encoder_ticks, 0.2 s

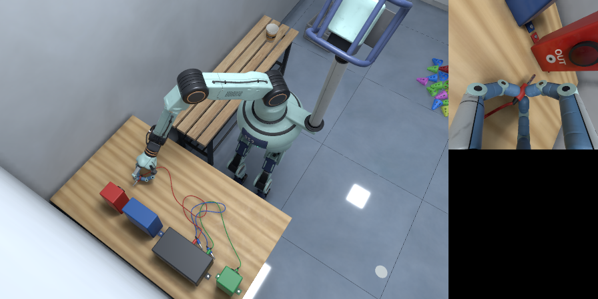R joints 38 56 97 -58 -28 89, 561 -336 44, 68 -6 -73, 32 -87 37, 11, tips 0 -15 132, 11 6 132, -12 8 132. Torso joints 309. Base. Camera 861 333 1551, -39 -25 -89, -57 82 2
2476,2686,3148,1392,1724,3060,11,0,-15,132,11,6,132,-12,8,132,309,0,0,2048

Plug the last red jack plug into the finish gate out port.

2471,2696,3123,1382,1722,3073,0,0,-8,127,11,5,133,-5,0,126,309,0,0,2048
